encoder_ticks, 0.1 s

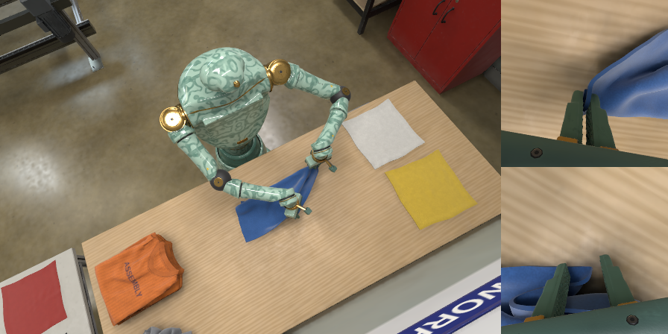R joints 72 -6 -77 50 79 -80 33, 584 84 818, 23 21 -95, 70 -71 1, 37. L joints 59 52 -59 114 110 -121 95, 437 258 882, 0 1 -100, -1 -100 -1, 6. Torso joints 306. Base. Camera 795 -138 2189, -36 8 -93, 44 89 -9
2871,1974,1175,2614,2945,1142,2429,37,2722,2641,1377,3344,3297,669,3128,6,306,0,0,2048

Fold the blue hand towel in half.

2870,1972,1175,2609,2944,1146,2425,31,2722,2640,1377,3344,3297,668,3128,7,306,0,0,2048
